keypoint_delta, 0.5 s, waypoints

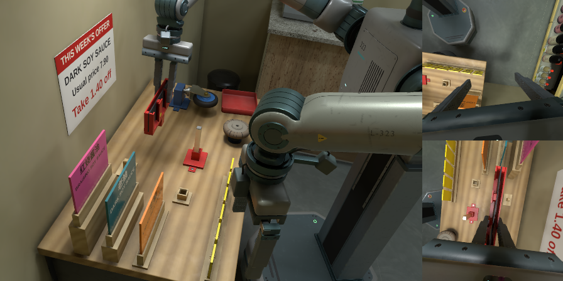R -78 558 883, -4 99 -14, -98 -2 18, 24. L 123 520 383, 0 100 0, 11 0 -99, 128. Camera 804, 7 62 78, 99 -11 0

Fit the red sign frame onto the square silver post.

R612489539480499505527500496 L500500500500500500500500500
